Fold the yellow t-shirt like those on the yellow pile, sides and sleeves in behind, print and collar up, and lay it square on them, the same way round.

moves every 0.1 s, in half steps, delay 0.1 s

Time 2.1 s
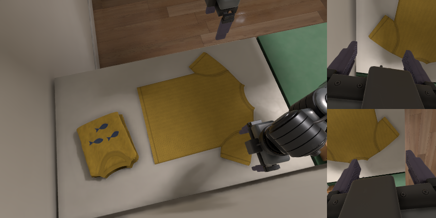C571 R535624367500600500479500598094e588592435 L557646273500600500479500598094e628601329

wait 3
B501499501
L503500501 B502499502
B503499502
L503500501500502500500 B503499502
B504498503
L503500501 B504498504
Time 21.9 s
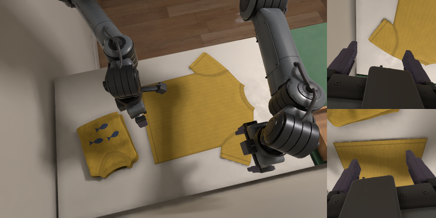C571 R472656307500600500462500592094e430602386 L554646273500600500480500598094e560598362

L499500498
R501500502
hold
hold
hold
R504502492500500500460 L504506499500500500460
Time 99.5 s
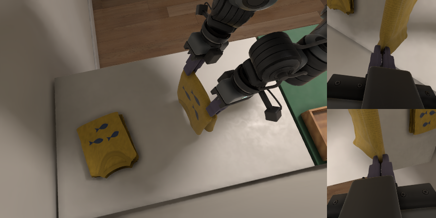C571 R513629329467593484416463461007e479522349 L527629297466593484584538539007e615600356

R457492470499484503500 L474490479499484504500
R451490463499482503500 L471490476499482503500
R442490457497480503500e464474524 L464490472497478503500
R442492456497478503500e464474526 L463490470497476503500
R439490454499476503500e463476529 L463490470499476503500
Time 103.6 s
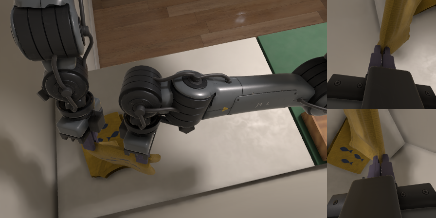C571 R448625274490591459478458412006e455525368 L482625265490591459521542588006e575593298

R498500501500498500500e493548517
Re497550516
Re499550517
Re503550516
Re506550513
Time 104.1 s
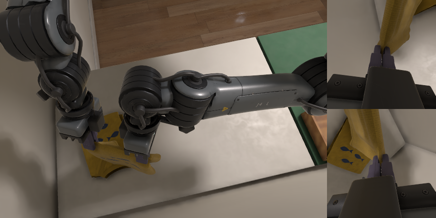C571 R448625274490591459479458412006e453539373 L482625266490591459521542588006e575593298

Re510550512
Re513548508
Re517548507
Re519548508
Re521546508
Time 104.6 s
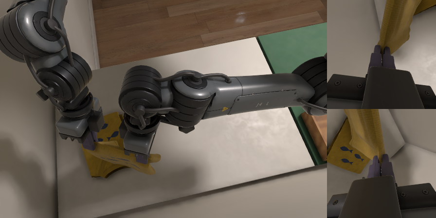C571 R448625274490591459479458412006e456552376 L482625266490591459521542588006e575593298

Re525544505
Re527544504
Re530544503
Re532544502
Re536542501
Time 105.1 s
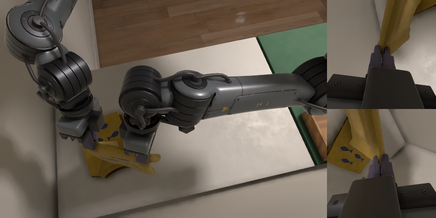C571 R448625274491591459479458412006e463565378 L482625266490591459521542588006e575593298

Re538538501
Re540536500
Re540536500
Re542534499
Re535526499
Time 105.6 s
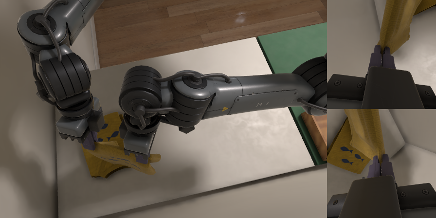C571 R448625274491591459479458412006e473575378 L482625266490591459521542588006e575593298

hold
hold
hold
hold
hold
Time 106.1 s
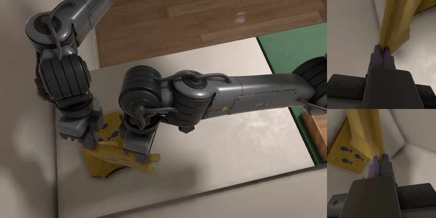C571 R448625274490591459479458412006e478578378 L482625266490591459521542588006e575593298

hold
R500500500500500500500
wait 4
B501497503
B504490510
L498500501 B508480519
B513470529
B517462538
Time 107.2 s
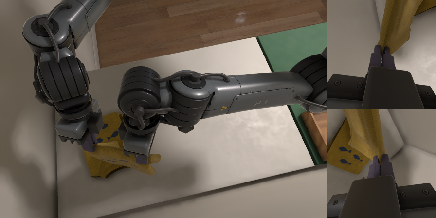C571 R447625272492591459481458411006e474578377 L481625265491591459518542589006e574593300

B521455545
B523449551
B526444555
B527441558
B528440560
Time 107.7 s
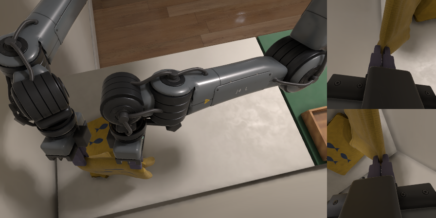C571 R443625263499591458497458409006e451578370 L478625262498591458502542591006e562593312

B528441560
B527444558
B525447554
B522451548
B519458542
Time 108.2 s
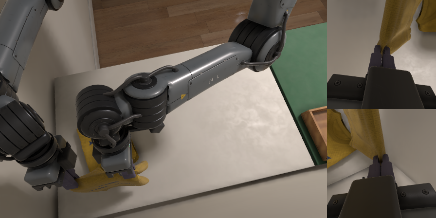C571 R440625250508591459517458411006e423578356 L474625256508591459482542589006e545593325

B515466535
B511474526
B507483516
B503493507
hold
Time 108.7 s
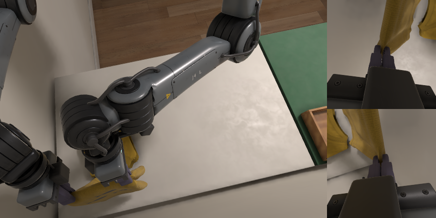C571 R439625243513591460528458414006e410578346 L472625253513591460471542586006e535593330

hold
hold
hold
hold
hold
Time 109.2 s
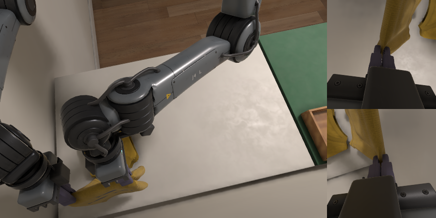C571 R439625242514591460528458414006e410578346 L472625253513591460471542586006e535593330

hold
hold
hold
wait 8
R502504493500494500500 L499506498500496500500
R504508486500490500500 L497510499500490500500
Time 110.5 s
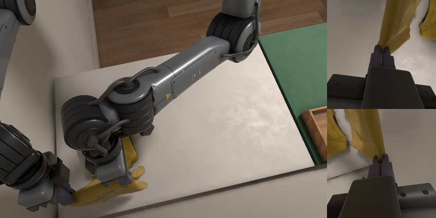C571 R439625242514591460529458414006e410578346 L472625253513591460471542586006e535593330

R504510486500490500500 L497514499500490500500
R501514491500490500500 L497516499500492500500
R500520494498492501500 L498520501500492500500
R499524496498496501500 L497524503500494500500
R500528500500496500500 L497528505
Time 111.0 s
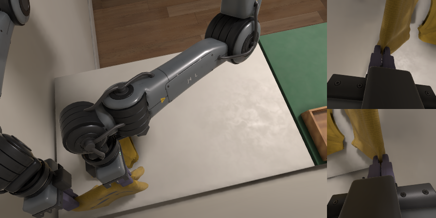C571 R440630239517591461536458417006e409575343 L471630253517591461464542583006e534592328

R501530502 L500530506500498500500
R498528507 L497530509
R494528514498500501500 L494528514
R492524519 L492526519497500499500
R489522525497498499500 L489522525
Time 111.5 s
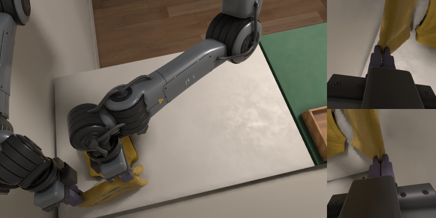C571 R439638242517590461537457417006e408577345 L470638256517591461463543583006e535592329

R486516530495498497500 L486514528496500499500
R484512535495500497500 L484510535495500497500
R485510538495500497500 L485510538495500497500
R483508539493500498500 L483510539493500498500
R481510540492500496500 L481510540493500498500
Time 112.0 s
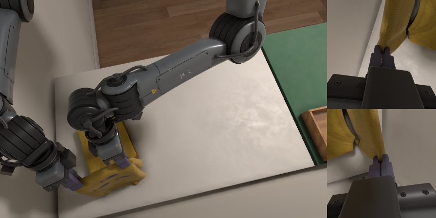C571 R435641251519588457536453420006e403585355 L467641265519588457464547580006e537592329

R482512537492500496500 L482510537493500498500
R482512535493500498500 L484512535493500498500
R484514536494500500500 L484514536493500498500
R484516536491500499500 L482514537493502498500
R484518536491500499500 L484516536493502498500
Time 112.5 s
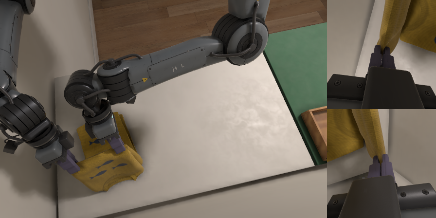C571 R430645261521585451535447423006e396592369 L462645275521584451465554577006e537591327

R484520535491502499500 L484520535491500499500
R483522533491502499500e484514555 L484522535491500499500
R484524535491502499500 L484524535491502499500
R486524534489502497500 L486526534491502499500
R485526532489502499500 L485526532491502499500
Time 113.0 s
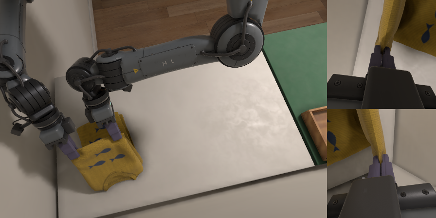C571 R426651271521580443532440427006e391596384 L458651285521580443467561573006e535589325

R485528532489502499500 L483526533491502499500
R484528530489502499500 L485530532491502499500
R485532532489502499500 L487532531491504499500
R487532531489502499500 L486530530489504499500
R488532529489502499500 L486530530490502501500
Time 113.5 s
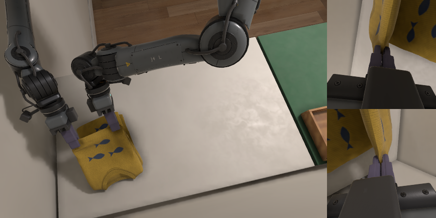C571 R422659280520574436530433433006e386597397 L454659294521574436470567567006e528588324

R486530528491504499500 L486530528492502501500
R488528527491504499500 L488528527493502498500
R489526525491502499500 L489526525493502498500
R489526525491502499500 L491524524493502498500
R490524522493502498500 L490522522493502498500
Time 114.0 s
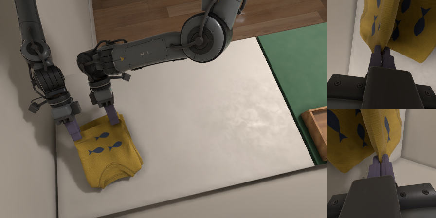C571 R419667287520568429528427438006e386597407 L450667301520568429472573562006e519588327

R490522522493500498500 L490522522493502498500
R491520518493500498500 L492522519
R491520518 L492520519497500499500
R495516516 L493518519
R493516517 L491516518
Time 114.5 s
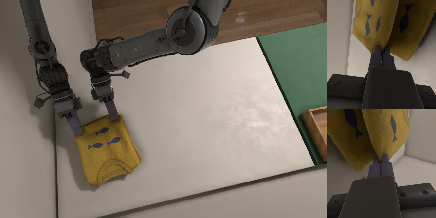C571 R416673293520564426526424441006e386597412 L448673307520564426474576559006e512589332

R492516515 L492514515
R492514515 L494514514
R494512513 L495512512
R497510509 L495510510
R497508505 L497508505
